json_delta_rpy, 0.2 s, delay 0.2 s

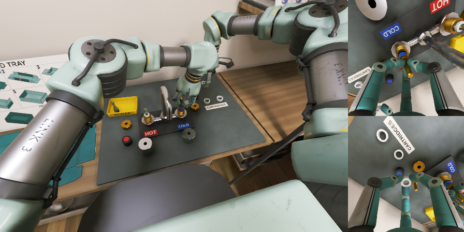R 591 -298 1035, -1 0 -100, -35 94 0, 18, tips 0 -16 145, 15 8 146, -16 8 146. L 511 -163 1012, 19 17 -97, -10 98 15, 6, tips 0 12 146, 10 -6 145, -9 -5 145. Base. Head -14 51. Camera 101 -23 1446, 61 -16 -78, -25 -97 0

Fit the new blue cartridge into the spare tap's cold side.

{"right": {"position": {"x": -0.4, "y": 0.1, "z": 0.3}, "grip": 0.02}, "left": {"position": {"x": 0.1, "y": 0.1, "z": -4.2}, "grip": 0.00, "index": {"index_x": 0.6, "index_y": 1.9, "index_z": 0.2}, "middle": {"middle_x": -0.7, "middle_y": 1.2, "middle_z": 0.8}}}
